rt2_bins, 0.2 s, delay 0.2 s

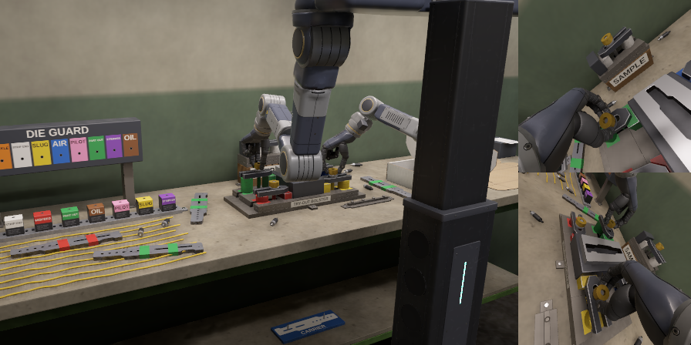R 458 -119 102, 0 0 -100, 65 76 0, 22, tips 14 28 124, 24 66 125, 6 64 124, -10 40 59, -21 39 53. L 559 108 122, -1 1 -100, -100 2 1, 23, tips 16 -28 124, 23 -66 126, 5 -65 125, -10 -40 59, -21 -39 53. Base. Camera -778 804 518, 85 -45 -27, -46 -89 1

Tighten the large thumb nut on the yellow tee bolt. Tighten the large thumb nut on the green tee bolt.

0 128 129 128 129 128 57 236 128 128 128 128 128 128 128 128 128 127 129 128 128 128 128 129 129 128 127 127 56 233 128 128 128 128 128 128 128 128 128 128 128 128 128 128 128 128 128 128
